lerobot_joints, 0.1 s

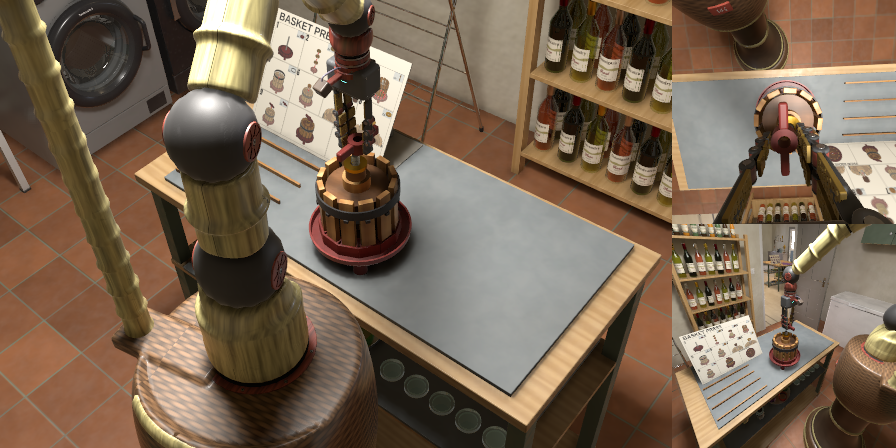R joints -10 1 41 93 0 45 22, 530 95 307, -1 0 -100, 21 98 0, 38. Torso joints 406. Base. Camera -533 -540 1315, 59 39 -71, 49 -87 -7
{"j1.pos": -10.4, "j2.pos": 0.7, "j3.pos": 41.2, "j4.pos": 92.9, "j5.pos": 0.3, "j6.pos": 45.3, "j7.pos": 22.3, "grip.pos": 29, "t1.pos": 406.5, "forward.pos": 0.0, "left.pos": 0.0, "turn_left.pos": 0.0}

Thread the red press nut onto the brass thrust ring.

{"j1.pos": -10.7, "j2.pos": 1.1, "j3.pos": 41.5, "j4.pos": 92.7, "j5.pos": 0.9, "j6.pos": 44.5, "j7.pos": 22.1, "grip.pos": 21, "t1.pos": 406.6, "forward.pos": 0.0, "left.pos": -0.1, "turn_left.pos": 0.0}
